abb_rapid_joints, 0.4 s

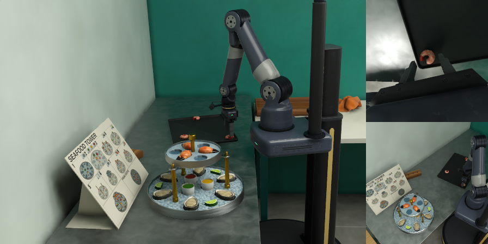R joints 48 39 125 0 16 -55, 242 -200 46, 0 0 -100, 12 -99 0, 59. Torso joints 543. Base. Camera 588 1719 761, -6 -95 -32, -99 8 -7
MoveAbsJ [47.7,38.8,124.9,-0.1,16.1,-54.7], vmax, fine, tool0;
g_MoveTo 59.1;
Set_torso [542.8];
Set_base [0.0,0.0,0.0];

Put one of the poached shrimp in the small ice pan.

MoveAbsJ [47.6,42.8,124.3,-0.1,12.8,-55.6], vmax, fine, tool0;
g_MoveTo 40.1;
Set_base [0.1,-0.1,0.0];
